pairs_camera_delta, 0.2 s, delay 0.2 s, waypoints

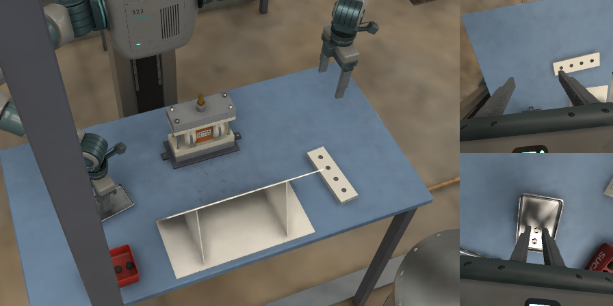R -365 145 1758, -4 59 81, 56 68 -47, 25. L 297 -212 1782, -4 59 81, 36 76 -54, 98. Base. Camera 2420, 3 -59 -81

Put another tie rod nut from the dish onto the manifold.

R: position x=-1 y=+4 z=+6 rotation rx=-0.2 ry=-0.3 rz=-0.7 | L: position x=+0 y=+0 z=+0 rotation rx=+0.0 ry=-0.1 rz=-0.3 | base forward=+0 left=+0 turn_left=+0.0
